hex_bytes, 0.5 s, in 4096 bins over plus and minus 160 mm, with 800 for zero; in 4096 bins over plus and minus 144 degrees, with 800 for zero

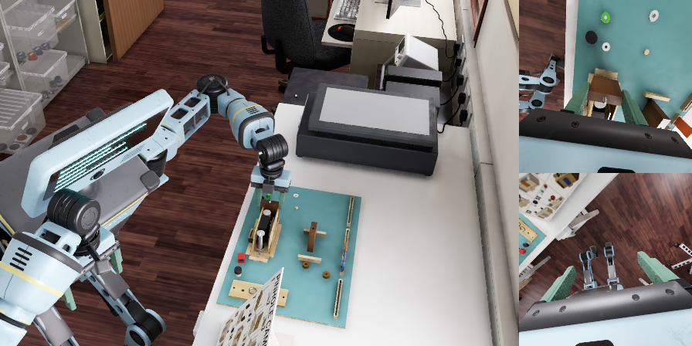R -326 924 732, 0 100 0, -62 0 -79, 110. L 48 1167 1237, 0 100 0, 98 0 -22, 55. Base. Camera 1257, 1 65 76, 100 -1 0

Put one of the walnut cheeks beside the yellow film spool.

800800800800800800000802800897800800800961800800800
